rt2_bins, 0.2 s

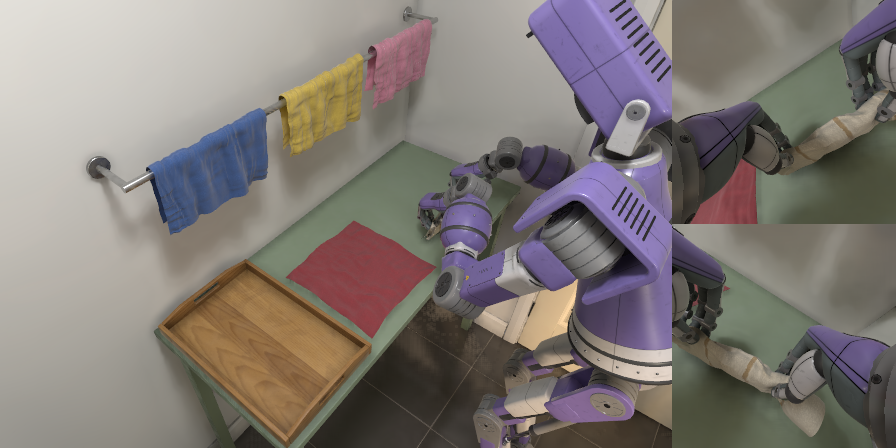R 442 -241 64, 2 9 -100, 100 -1 2, 12, tips 15 25 125, 21 52 126, 4 52 126, -12 47 121. L 441 -101 62, 2 -9 -100, -100 1 -2, 0, tips 16 -38 123, 21 -52 125, 4 -50 125, -13 -47 121. Base. Camera -2 832 972, 49 -55 -68, -76 -65 -2

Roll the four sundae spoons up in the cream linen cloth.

0 132 128 124 128 128 128 255 128 128 128 128 128 128 128 128 128 128 128 128 132 128 125 128 128 128 254 128 128 128 128 128 128 128 128 128 128 128 128 128 128 128
